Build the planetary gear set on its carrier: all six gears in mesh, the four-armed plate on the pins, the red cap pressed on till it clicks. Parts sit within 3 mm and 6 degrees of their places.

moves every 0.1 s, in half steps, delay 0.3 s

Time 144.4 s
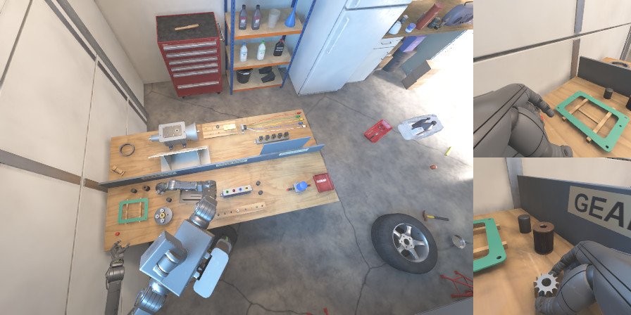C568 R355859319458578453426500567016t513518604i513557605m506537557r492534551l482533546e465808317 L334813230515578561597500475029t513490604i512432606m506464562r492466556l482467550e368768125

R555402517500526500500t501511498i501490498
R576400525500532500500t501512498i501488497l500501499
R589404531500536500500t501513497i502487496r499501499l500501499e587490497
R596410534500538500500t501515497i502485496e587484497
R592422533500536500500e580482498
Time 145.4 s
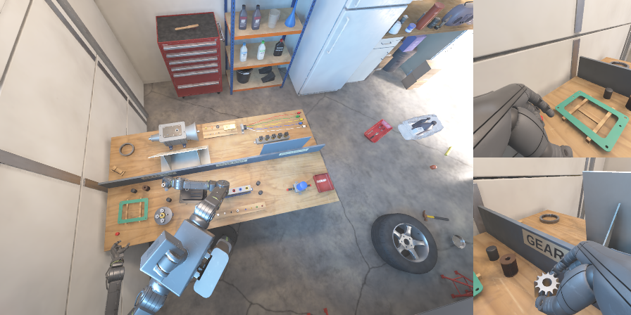C568 R377828327446578469450500587015t513519604i512557605m506538553r491536547l482535543e488805317 L334813230515578561597500475029t513490604i512432606m506464562r492466556l482467550e368768125

hold
hold
B499501500
B495506500
B487516501
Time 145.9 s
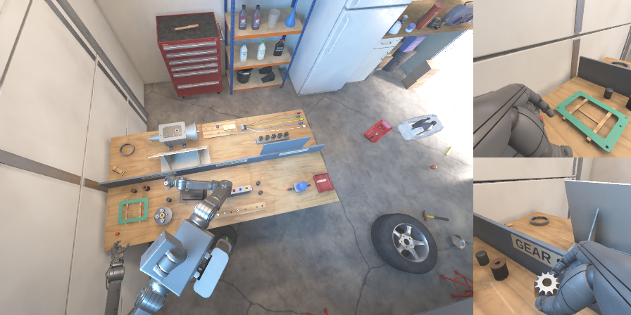C568 R381825329444578472455500590015t513519604i512557605m506538553r491536547l482535543e492804317 L334813230515578561597500475029t513490604i512432606m506464562r492466556l482467550e368769125

B478526501
B471536502
B466542502
B463545502
B463545502
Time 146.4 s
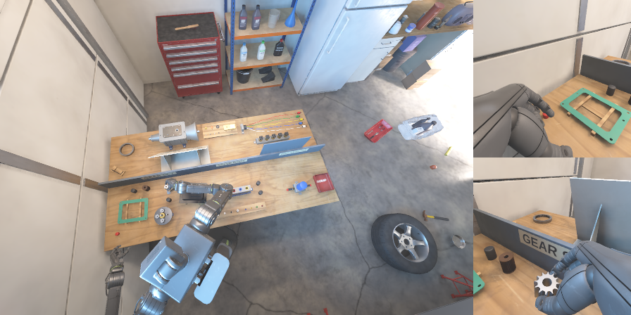C568 R383825320444578472455500589015t513519604i512557605m506538553r491536547l482535543e493804308 L336813221515578561597500475029t513490604i512432606m506464562r492466556l482467550e370768116

R501502504 B465542502
B470536502
B478528502
B486517501
hold
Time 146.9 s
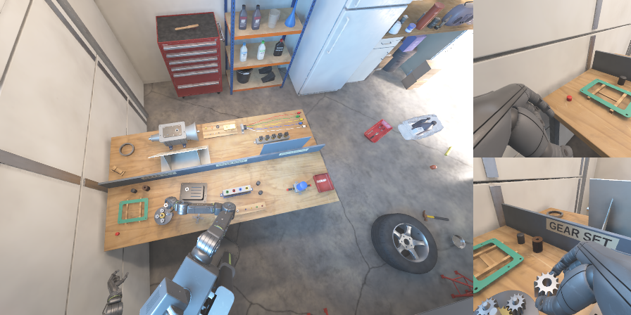C568 R388825287444578472455500589015t513519604i512557605m506538553r491536547l482535543e497804279 L341813187515577561597500476029t513490604i512432606m506464562r492466556l482467550e376769086

hold
hold
hold
hold
hold
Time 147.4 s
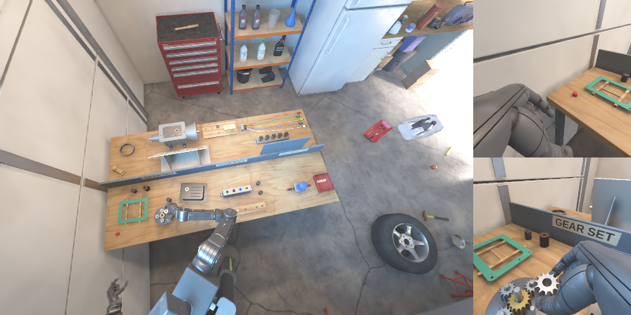C568 R389825280444578472454500589015t512519604i512557605m506538553r491536547l482535543e499804269 L343813180515578561597500476029t513490604i512432606m506464562r492466556l482467550e378769075

hold
hold
hold
hold
hold
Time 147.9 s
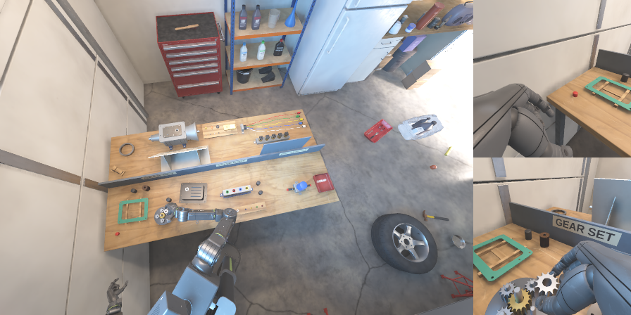C568 R389825279444578472454500589015t512519604i512557605m506538553r491536547l482535543e499804269 L343813180515578561597500476029t513490604i512432606m506464562r492466556l482467550e379768075

hold
R485510481500504500500
R472526468500508500500
R472546468500508500500
R483554480
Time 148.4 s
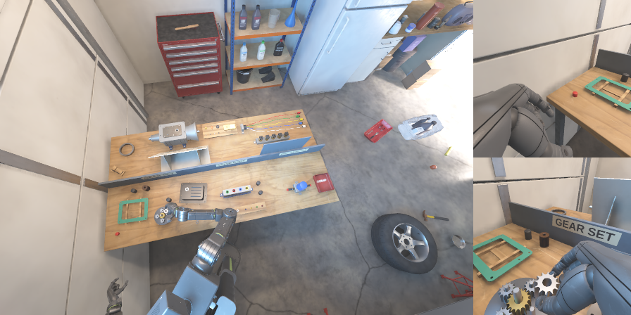C568 R389825280444578472454500589015t512519604i512557605m506538553r491536547l482535543e499804269 L343813180515578561597500476029t513490604i512432606m506464562r492466556l482467550e378768075

R497544491
hold
hold
R502502501
hold
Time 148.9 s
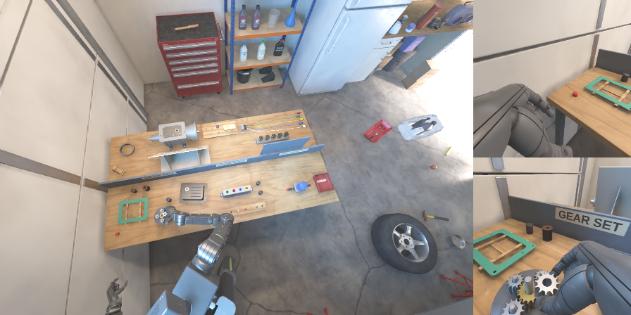C568 R384834275443578474458500591015t512519604i512557605m506538553r491536547l482535543e495810262 L342813180515578561597500476029t513490604i512432606m506464562r492466556l482467550e378769075

hold
R502500501
R502504501
R500508500
R500510500
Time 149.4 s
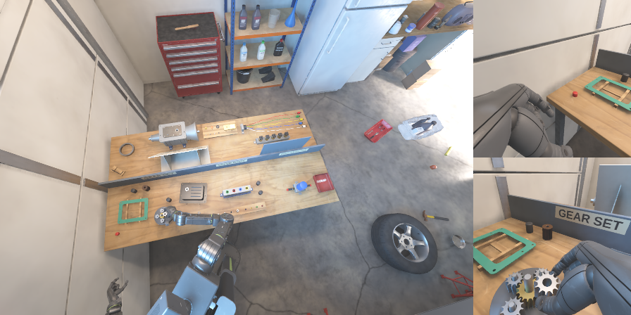C568 R384835275444578474458500591015t512519604i512557605m506538553r491536547l482535543e495811261 L342813180515578561597500476029t513490604i512432606m506464562r492466556l482467550e378769075

R500512500
R502512501
R503512499
R503512499
R503512499
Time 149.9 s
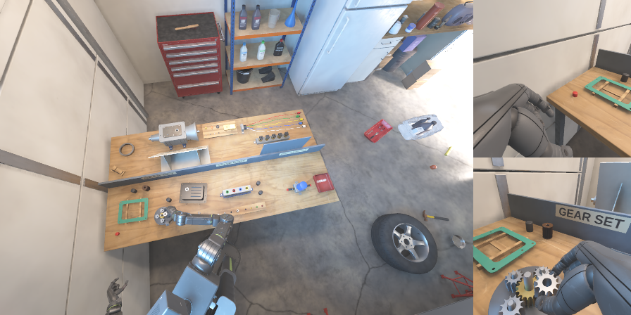C568 R384837276443578474458500591015t512519604i512557605m506538553r491536547l482535543e495811260 L342813180515578561597500476029t513490604i512432606m506464562r492466556l482467550e378769075

R502512501
R502512501
R502512501
R503512499
R503512499
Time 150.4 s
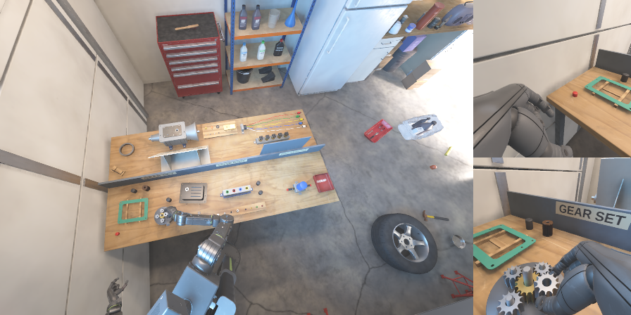C568 R384840276443578474458500591015t512519604i512557605m506538553r491536547l482535543e495812259 L343813180515578561597500476029t513490604i512432606m506464562r492466556l482467550e378769075

R503512499
R502512501
R502514501
R502512501
R503512499
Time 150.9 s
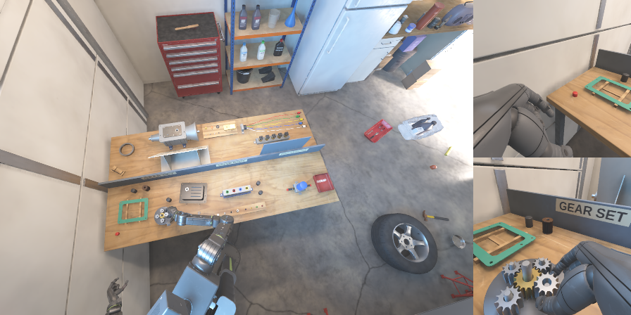C568 R384843275443578474458500591015t512519604i512557605m506538553r491536547l482535543e495812258 L342813180515578561597500476029t513490604i512432606m506464562r492466556l482467550e378769075

R503512499
R503514499e500500500
R502512501
R502510501
hold
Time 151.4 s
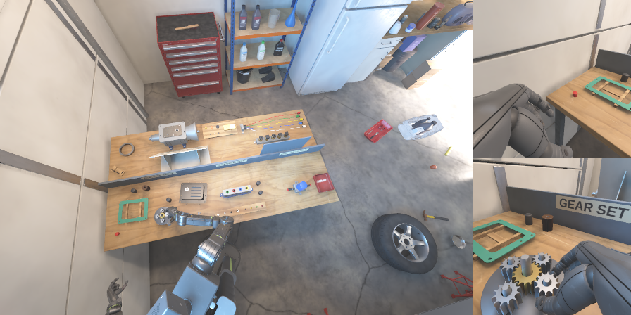C568 R384846275443578474458500591015t512519604i512557605m506538553r491536547l482535543e495813257 L342813180515578561597500476029t513490604i512432606m506464562r492466556l482467550e378769075

hold
hold
R502500501
hold
hold
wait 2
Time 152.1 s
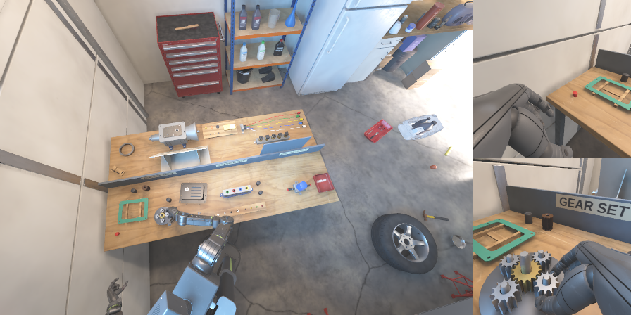C568 R384847276443578474458500591015t513519605i513557605m506538553r491536547l482535543e495813258 L342813180515578561597500476029t513490604i512432606m506464562r492466556l482467550e378769075

hold
R503498499t501511497i502490497
Rt500504499i500497499
Rt500499500i500501500
Rt500498500
Rt500498500i500501500
Rt500498500i500502500
Rt500496500i500504500
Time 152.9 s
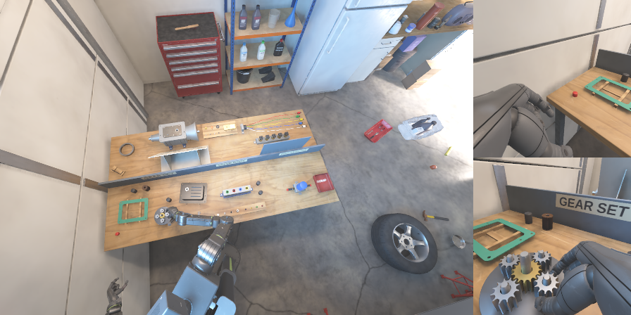C568 R384846276443578474458500591018t513517604i513559605m506538553r491536547l482535543e495813258 L342813180515578561597500476029t513490604i512432606m506464562r492466556l482467550e378769075

Rt500497500
R502484501t500499500i500503500m500499502r500500501l500500501 L501496503499504504500t500495500i500505500
R502458501m500500505r500500503l500500503 L498488506498512508500i501505500r500500499
R500438500502498501500t500501500m500500505r500499503l500499503 L495482509496520513500t500498500i500502500r499500500
R499434497504490499500t500501500m500500505r500498506l501498505 L490476514494528519500t500498500i500503500
R495442494511480499500m500499504l501498503 L486474517493534523500t501492499i501509499m500500499r500500499l500500499
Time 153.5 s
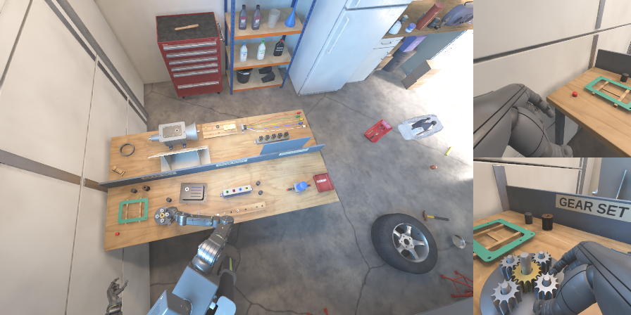C568 R384845275443578474458500591023t513514604i513563605m506537554r491536548l482535543e495812258 L342812180515578561597501475026t513488605i512434606m506464562r492466556l482467550e378769075

R494450492515470498500m500499504r500500503 L485474521490536524500t500499500i500503500m499500500r501500500l500500501
R491458489519464500500r500500502l500500501 L485474522490536524500t500499500i500498500
R487462488520460498500l500500502 L485476522492536525500t499502500r500500501l500500501
R486464485521458498500 L485476522492536525500
R486464483521458498500 L482476524492538525500
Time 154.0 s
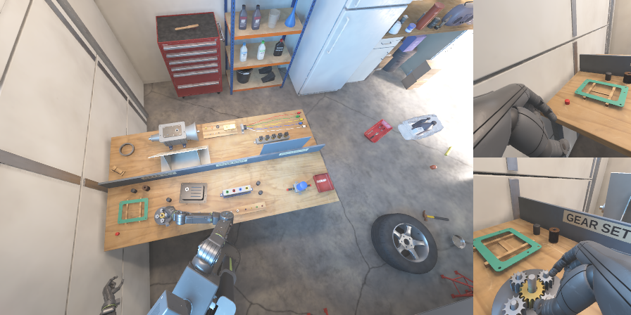C568 R383833275447580473448494585022t513515604i513564605m506536561r492535554l482533548e495809264 L340808183516583553588513455017t513483604i513441605m505464561r492466555l482467550e376767077

R486464483521456498500 L482478524492538525500
R486466483521458498500 L482480524492538525500
R484466483521458498500 L484480524492536525500
R485468481521458498500 L484480524490536524500
R483468480521458498500 L485482521491532522500
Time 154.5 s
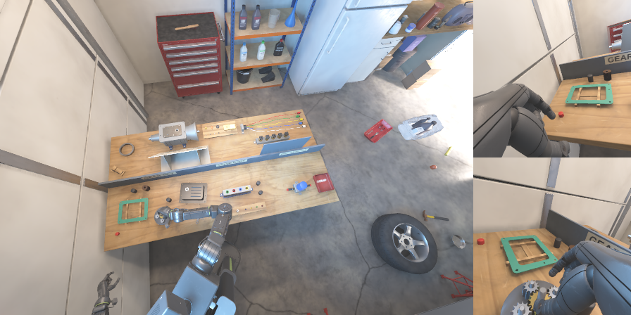C568 R380826271457586471425484564022t513515604i513564605m506536562r492534555l482533550e492801276 L336804188514588545570523432021t512484604i513437605m505464562r492466556l482467550e371767081

R484468478520458498500 L488484517494528519500
R484468478520458498500 L492488512495520515500
R482468478520458498500
R484472478520460498500 L499496502499506504500
R487476481517466499500
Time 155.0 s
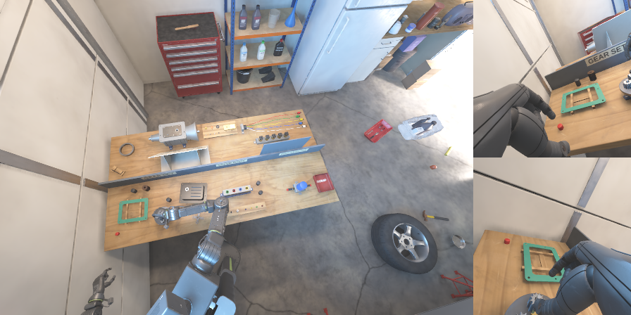C568 R377820267467591474409478536022t513515604i513564605m506536562r492534555l482533550e487792285 L332801192509593537548528417021t512484604i513437605m505464562r492466556l482467550e367767087

R491482487513476500500
R496490492
hold
R501498498500498500500
hold
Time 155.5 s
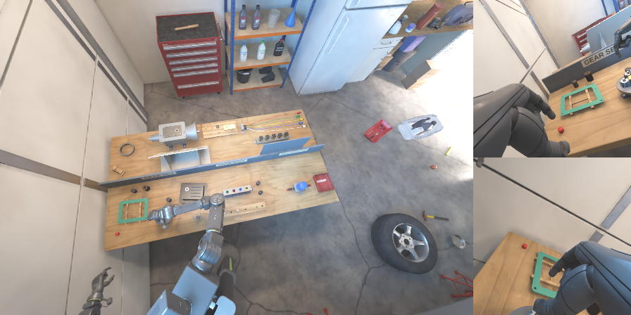C568 R374815264474594478403476510022t513515604i513564605m506536562r492534555l482533550e481787289 L332800193508593536544529415021t512484604i513437605m505464562r492466556l482467550e366767088

hold
hold
B498499500
B494497501
B490495502
B486494503
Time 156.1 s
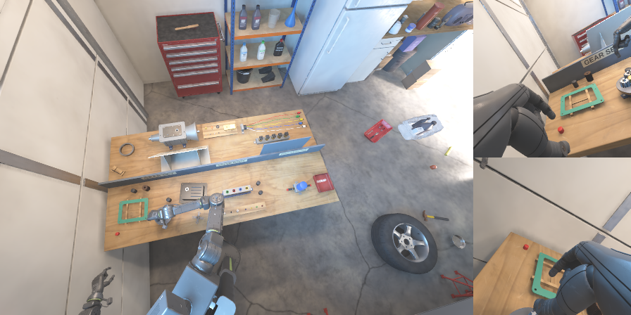C568 R373815264475594478403476508022t513515604i513564605m506536562r492534555l482533550e480787290 L332800193508593536544529415021t512484604i513437605m505464562r492466556l482467550e366767088

B482492503
B478490504
B474488504
B470486505
R504498499 B466485506
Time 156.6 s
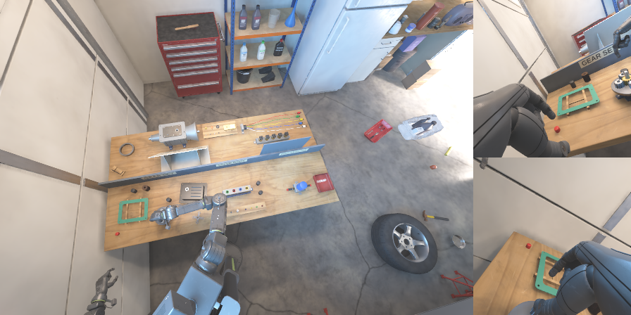C568 R379815263475594478403476507022t513515604i513564605m506536562r492534555l482533550e486787289 L338800191508593536545529415021t512484604i513437605m505464562r492466556l482467550e373767087

B463483507
B460481507
B457480507
B453479508
B450477509
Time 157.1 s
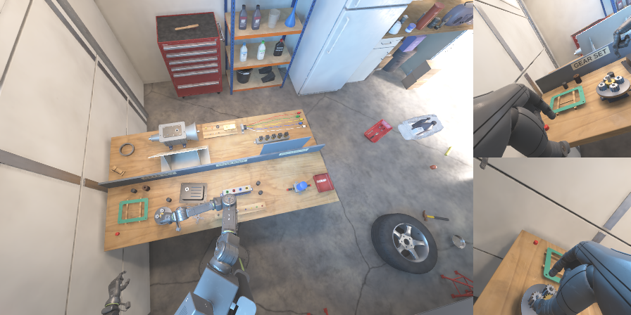C568 R396815260475594478403476505022t513515604i513564605m506536562r492534555l482533550e502787288 L356800188507593536546529416021t512484604i513437605m505464562r492466556l482467550e394767083

B448475510
B445474510
B443474510
B441473510
B439471510
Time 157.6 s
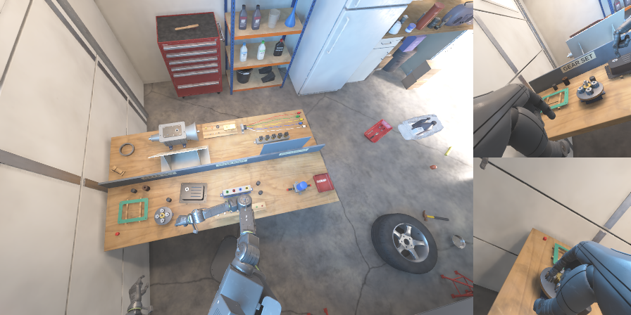C568 R422815255476594477403476502022t513515604i513564605m506536562r492534555l482533550e527787288 L385800182506593536549529418021t512484604i513437605m505464562r492466556l482467550e425767080

B437470511
B436470511
B434470512
B433469512
B433469512
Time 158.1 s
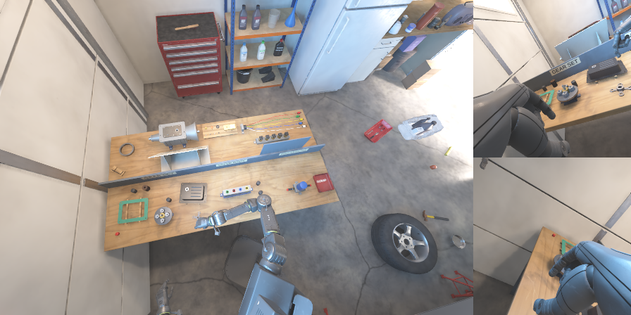C568 R455815252477594476403476499022t513515604i513564605m506536562r492534555l482533550e558787288 L420800177505593536552529420021t512484604i513437605m505464562r492466556l482467550e465767076

L502498501 B433468512
B432468512
B432468512
B433469512
B433469512
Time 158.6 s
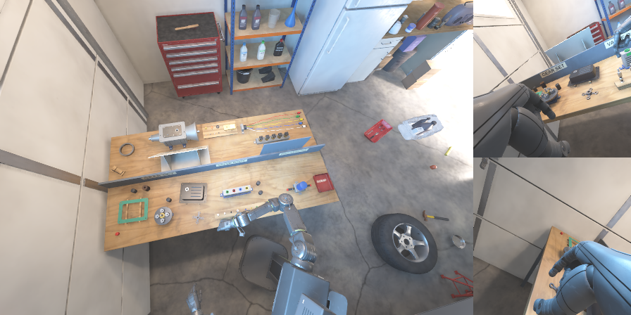C568 R491815249478594475403476494022t513515604i513564605m506536562r492534555l482533550e593787290 L460800173503593536556529422021t512484604i513437605m505464562r492466556l482467550e509767074

B434469511
B435470511
B436470511
B437471511
B440472511
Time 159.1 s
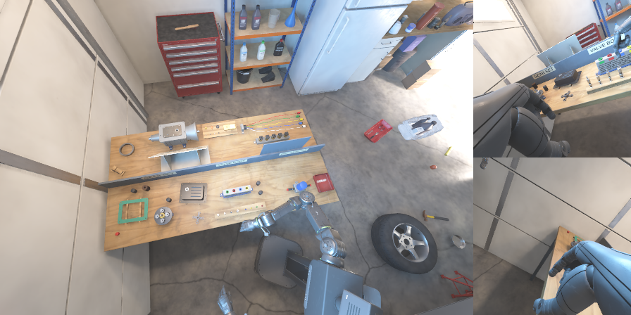C568 R529815248479594474403476490022t513515604i513564605m506536562r492534555l482533550e628787294 L501800171501593537559529425021t512484604i513437605m505464562r492466556l482467550e554767075

B442473510
B444473510
B446475509
B448476509
B451478509
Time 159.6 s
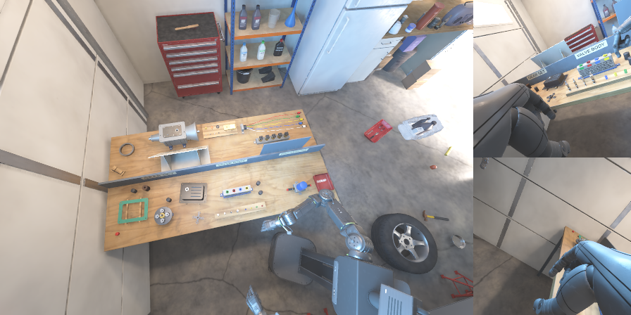C568 R563815249480594473404476486022t513515604i513564605m506536562r492534555l482533550e660787299 L538800171500593537562529427021t512484604i513437605m505464562r492466556l482467550e595767076

B454479508
B458480507
B461482507
B464484507
B468485506
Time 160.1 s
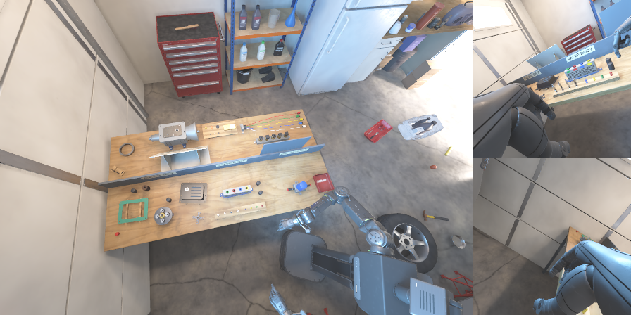C568 R591815251481594472405476483022t513515604i513564605m506536562r492534555l482533550e686787303 L569800171498593536565529429021t512484604i513437605m505464562r492466556l482467550e629767079

B472486505
B475488504
B479491503
B483493503
B487494502
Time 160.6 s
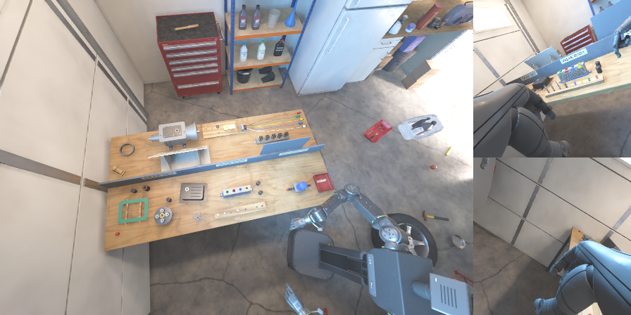C568 R610815252482594472405476480022t513515604i513564605m506536562r492534555l482533550e704787307 L590800173497593536566529431021t512484604i513437605m505464562r492466556l482467550e652767082

B491496502
B496498501
B497498501
B493494501
B485488503
